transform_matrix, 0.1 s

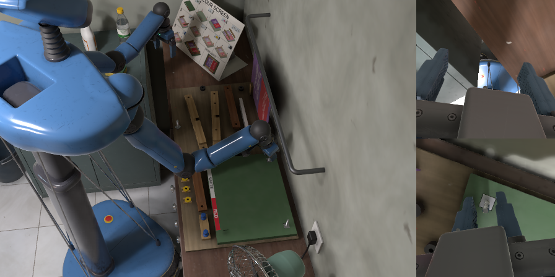R 518 -521 65, 33 -8 -94, -23 -97 0, 28. L 682 215 116, 0 0 -100, 0 -100 0, 94. Base. Camera -507 -1051 1547, 49 41 -77, 64 -77 0
right matrix: 0.915 -0.226 0.333 0.518 -0.213 -0.974 -0.077 -0.521 0.342 -0.001 -0.940 0.065; gripper: 0.028
left matrix: 1.000 -0.001 -0.001 0.682 -0.001 -1.000 0.000 0.215 -0.001 0.000 -1.000 0.116; gripper: 0.094
base: 0.000 0.000 0.000

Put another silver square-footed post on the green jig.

right matrix: 0.915 -0.227 0.333 0.519 -0.213 -0.974 -0.076 -0.521 0.342 -0.002 -0.940 0.067
left matrix: 1.000 -0.001 0.000 0.682 -0.001 -1.000 0.000 0.215 0.000 0.000 -1.000 0.116
